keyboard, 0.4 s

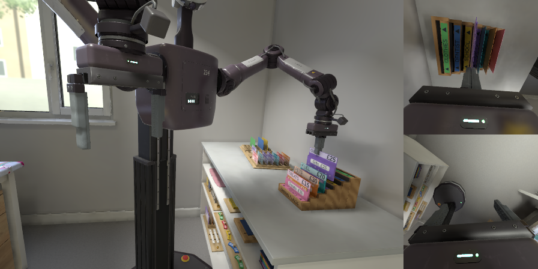R -117 64 305, 0 100 0, -64 0 -77, 110. L 511 212 822, 0 100 1, -99 0 -14, 0. Base. Camera 1198, 1 19 98, 100 -4 0

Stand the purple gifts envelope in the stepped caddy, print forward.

R> w1 L> d1 f32 w3
